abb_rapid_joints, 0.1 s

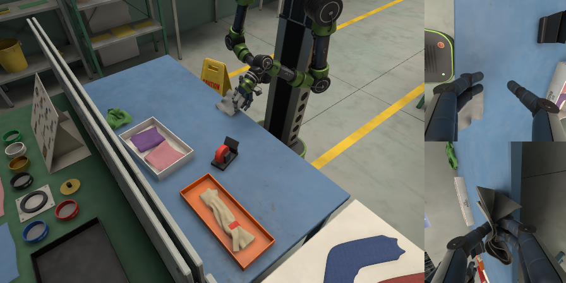R joints -82 -25 110 -100 -83 -83, 338 -13 42, 86 0 -51, -51 0 -86, 0, tips 0 -10 146, 12 4 147, -12 5 147. L joints -26 -17 139 -26 -70 -154, 428 129 107, 30 2 -95, 95 6 30, 40, tips 0 29 145, 12 -28 147, -12 -28 146. Torso joints 578. Base. Camera 1140 888 944, -40 -57 -72, -80 60 -3
T_ROB_R: MoveAbsJ [-82.0,-25.3,109.9,-99.9,-83.3,-83.4], vmax, fine, tool0;
T_ROB_R: g_MoveTo 0.0;
T_ROB_R: Set_thumb [0.0,-10.5,146.2];
T_ROB_R: Set_index [11.5,4.2,147.5];
T_ROB_R: Set_middle [-11.5,4.7,147.0];
T_ROB_L: MoveAbsJ [-25.6,-17.3,139.0,-26.5,-69.8,-153.6], vmax, fine, tool0;
T_ROB_L: g_MoveTo 40.3;
T_ROB_L: Set_thumb [0.0,29.4,145.3];
T_ROB_L: Set_index [11.5,-28.2,147.1];
T_ROB_L: Set_middle [-11.5,-27.8,146.3];
Set_torso [577.9];
Set_base [0.0,0.0,0.0];

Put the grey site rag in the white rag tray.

T_ROB_R: MoveAbsJ [-77.9,-26.1,119.1,-97.2,-77.9,-91.5], vmax, fine, tool0;
T_ROB_R: Set_thumb [0.0,9.9,136.1];
T_ROB_R: Set_index [11.5,-11.8,139.9];
T_ROB_R: Set_middle [-11.5,-8.8,140.2];
T_ROB_L: g_MoveTo 40.6;
T_ROB_L: Set_thumb [0.0,28.5,144.5];
T_ROB_L: Set_index [11.5,-27.9,147.0];
T_ROB_L: Set_middle [-11.5,-28.2,146.7];
Set_base [0.1,0.0,0.0];
